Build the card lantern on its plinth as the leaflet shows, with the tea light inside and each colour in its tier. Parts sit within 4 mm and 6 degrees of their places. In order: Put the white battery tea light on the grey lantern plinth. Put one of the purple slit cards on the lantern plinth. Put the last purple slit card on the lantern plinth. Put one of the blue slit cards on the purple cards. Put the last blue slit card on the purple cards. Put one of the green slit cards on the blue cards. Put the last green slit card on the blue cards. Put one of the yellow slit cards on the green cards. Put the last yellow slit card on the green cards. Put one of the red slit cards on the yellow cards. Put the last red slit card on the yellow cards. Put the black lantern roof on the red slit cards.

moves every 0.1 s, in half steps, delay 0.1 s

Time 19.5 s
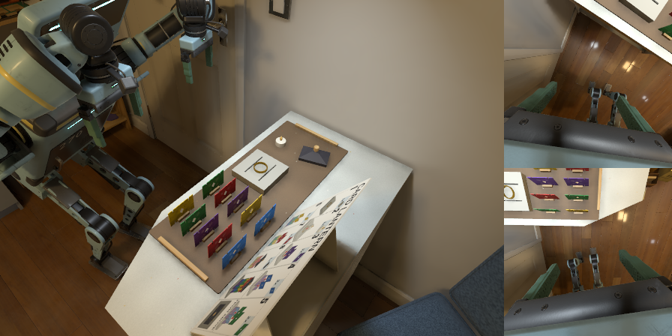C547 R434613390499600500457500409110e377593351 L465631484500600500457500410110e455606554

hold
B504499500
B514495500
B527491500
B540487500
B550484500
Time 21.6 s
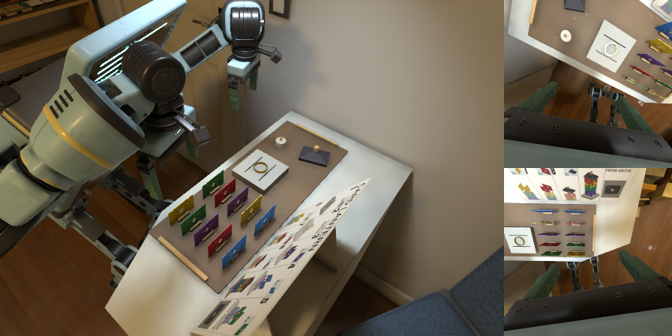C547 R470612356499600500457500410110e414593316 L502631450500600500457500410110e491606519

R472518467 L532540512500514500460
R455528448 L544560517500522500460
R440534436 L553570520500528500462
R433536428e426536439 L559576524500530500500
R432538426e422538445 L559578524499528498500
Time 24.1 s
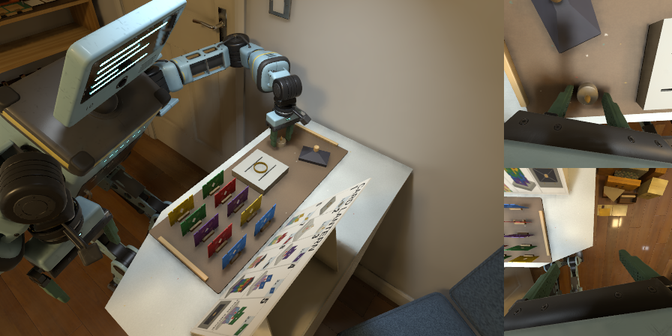C547 R436632318499600500457500410110e373613291 L534683462500600500417500445054e494631528

L500500500500500500460
L500500500500500500460
L500500500500500500460
L500500500500500500464
L499496498500502500500
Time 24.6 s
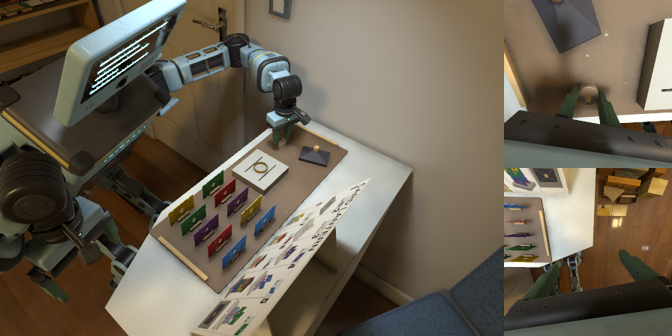C547 R436632318499600500457500410110e373613291 L534683462500600500417500445035e494631528

L495478491500508500500
L488458477500514500500
L472456450500522500500
L459464425501530502500
L453476413501534502500e526478440
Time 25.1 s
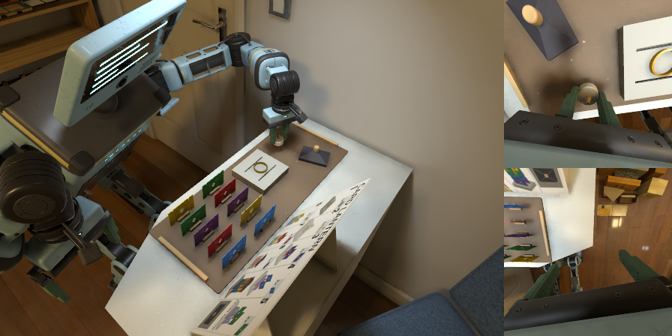C547 R436632318499600500457500410110e373613291 L529675452500600500408500460034e497628522

L452488409500536500500e525478437
L450496409500534500500e523484433
L454500414500532500500e521492433
L465502434498524501500e515492444
R500500500 L476502455498516501500
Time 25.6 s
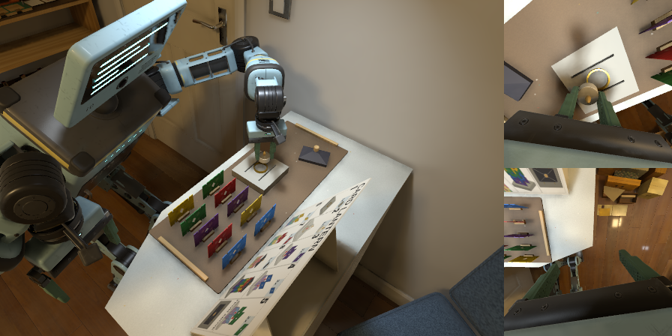C547 R436632318499600500457500410110e373613291 L517673430500600500401500487034e503624507

L488502479498508501500
hold
L500500500500500500500
hold
hold
L500504500
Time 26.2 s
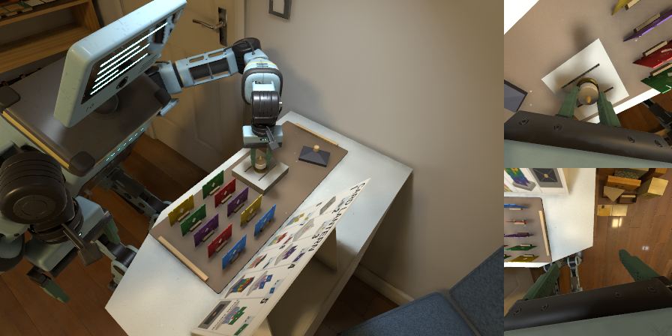C547 R436633318499600500457500410110e373613291 L515673426499600500400499492034e504624502

L502508499
L502512499
L502512499
L500510500
L500510500
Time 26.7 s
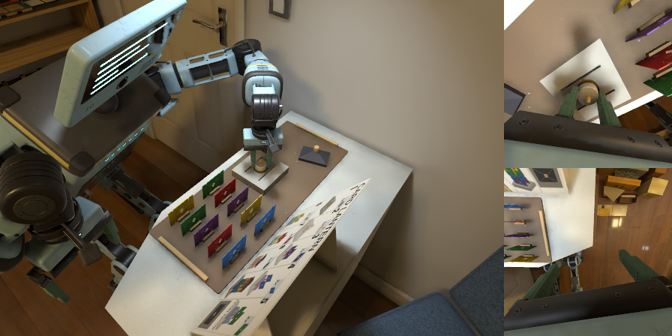C547 R436633318499600500457500410110e373613291 L515676426499600500400499492034e504625502

hold
hold
L500500500500500500511
hold
hold
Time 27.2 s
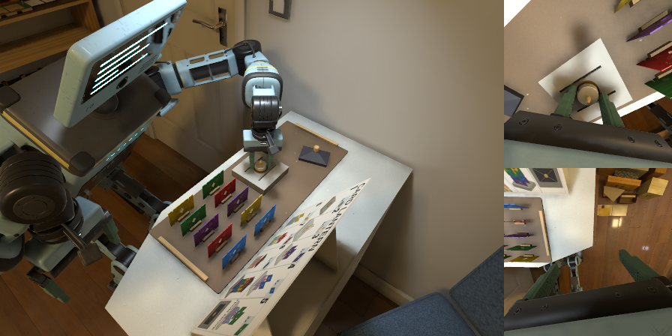C547 R436633318499600500457500410110e373613291 L515677426499600500400499492046e504625502

hold
hold
L500484500500504500500
L499464496500510500500
L489456481500520500500
L481460464500528500471
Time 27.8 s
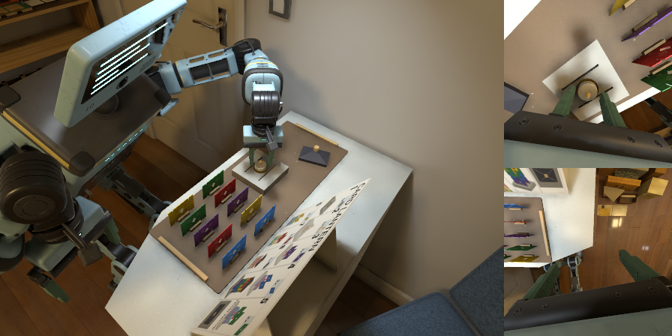C547 R436632318499600500457500410110e373613291 L514671424499600500400499501045e504623500

L475472452500534500500
L470482445500536500500e503482446
L468490439500536500500
L468494439499536498500
L469500441500534500500
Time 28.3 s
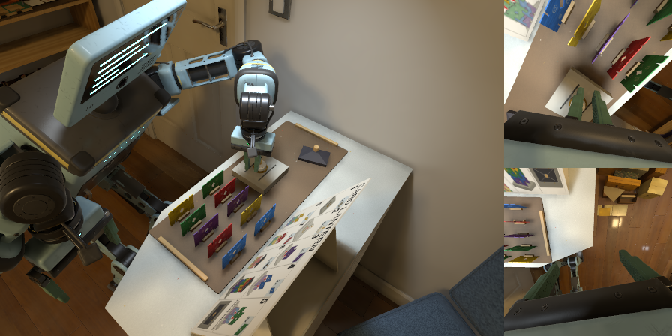C547 R436632318499600500457500410110e373613291 L507666409500600500406500534016e505619485

L470502438500534500500
L471506440500534500500
L470510445499534498500e494500445
L477508457497526499500e493496462
L486506471498518501500
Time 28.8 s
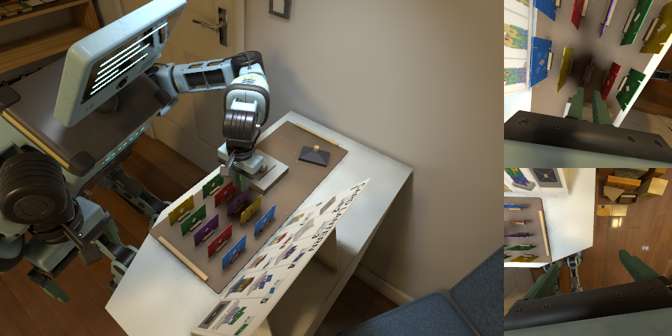C547 R436633318499600500457500410110e373613291 L500667395500600500419500559016e505620472

L493504486
L496502495500502500500
hold
hold
L502518499
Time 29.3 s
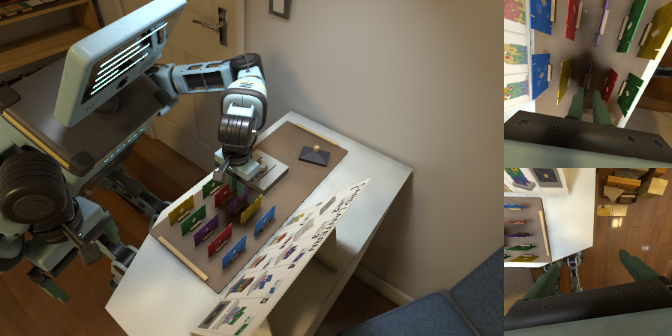C547 R436632318499600500457500410110e373613291 L498668392500600500423500564016e504620468

L504536499
L502540499
L500530500
L500516500
hold
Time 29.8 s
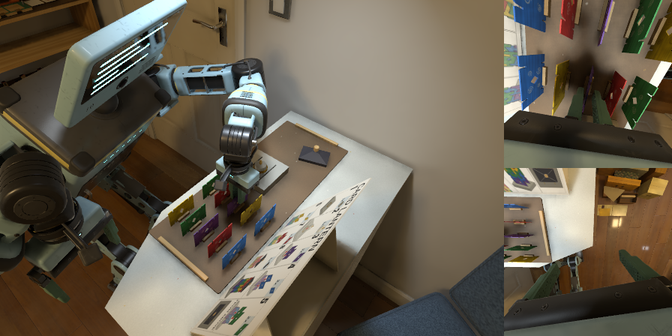C547 R436633318499600500457500410110e373613291 L499676392500600500423500564016e505624468

hold
L500500500500500500483
hold
hold
hold
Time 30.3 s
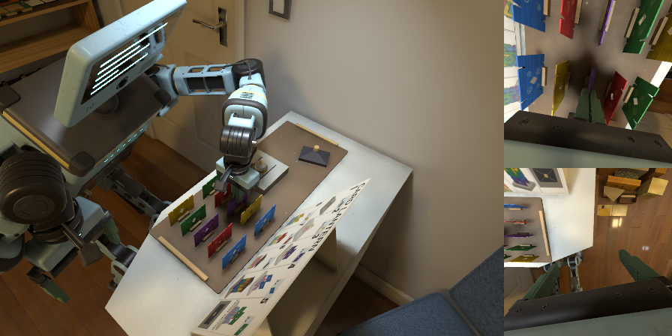C547 R436632318499600500457500410110e373613291 L499676392500600500423500564001e505624468

L500496500
L500480500
L501462502
L503446509
L508436525e495464521
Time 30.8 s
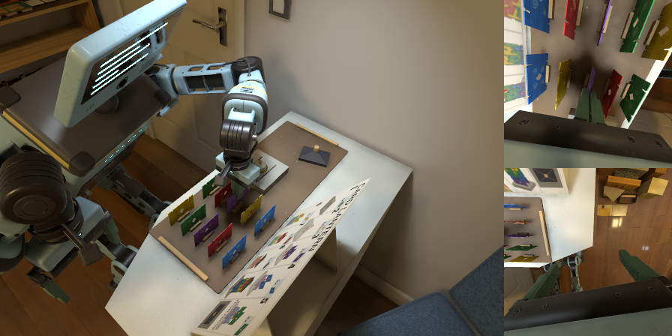C547 R436633318499600500457500410110e373613291 L499668392500600500423500564001e504621469

L514438548e498466543
L522450569e501478565
L526464582
L528480588
L529494590
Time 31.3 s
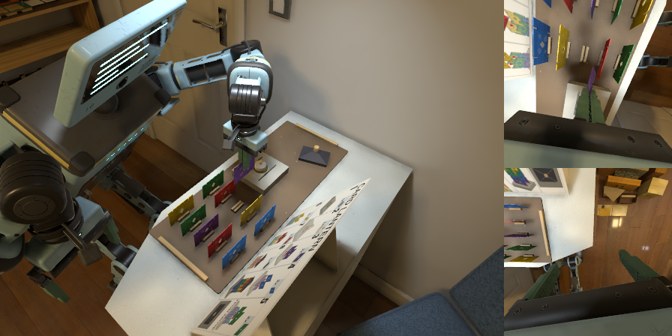C547 R436633318499600500457500410110e373613291 L505656411500600499423501564001e504616487

L527510590e496516586
L523528579e493520578
L519540561e494524561
L513542538
L506536517
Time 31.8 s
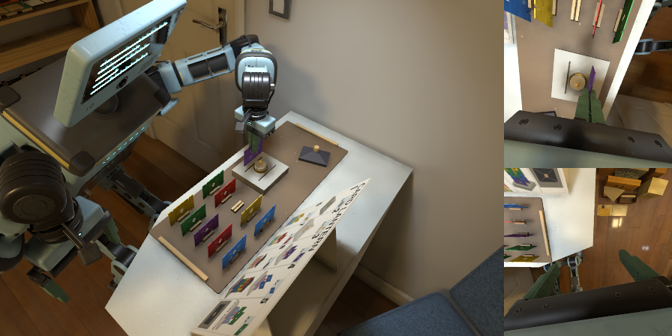C547 R436632318499600500457500410110e373613291 L510664430500600500423500564001e503622505

L501522504
hold
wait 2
L500502500
L500506500
L500510500
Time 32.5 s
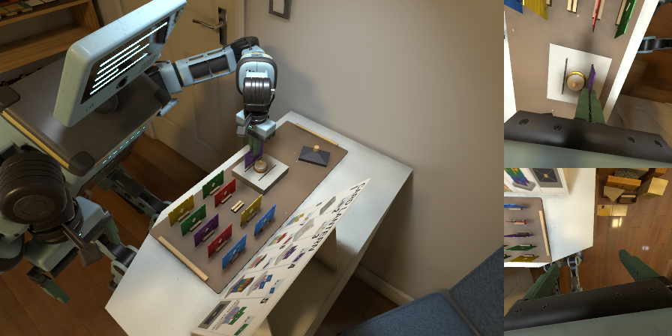C547 R436633318499600500457500410110e373613291 L510667431500600500423500564001e503624506

L500512500
L500510500
L500510500
L500510500
L500510500
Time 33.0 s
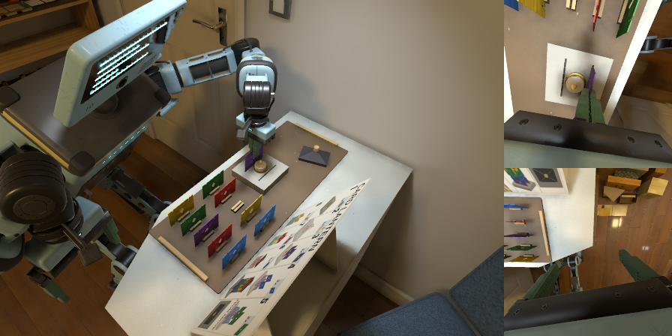C547 R436632318499600500457500410110e373613291 L510670431500600500423500564001e503626506

L500510500
L500510500
L500508500
hold
hold
